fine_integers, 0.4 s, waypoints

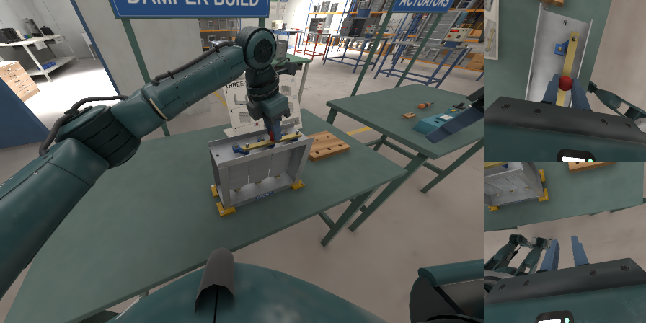R 332 -416 321, 28 9 -95, 34 -94 1, 24. L 482 -139 248, 10 -33 -94, -96 -29 0, 24. Base. Head -6 42. Camera 113 -9 487, 74 -8 -67, -11 -99 0
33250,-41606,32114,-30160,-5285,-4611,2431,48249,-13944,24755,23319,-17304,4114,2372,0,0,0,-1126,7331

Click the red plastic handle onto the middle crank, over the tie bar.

33224,-41599,32102,-30161,-5287,-4613,2431,48180,-13968,24823,23332,-17316,4122,4172,8,2,1,-1103,7331
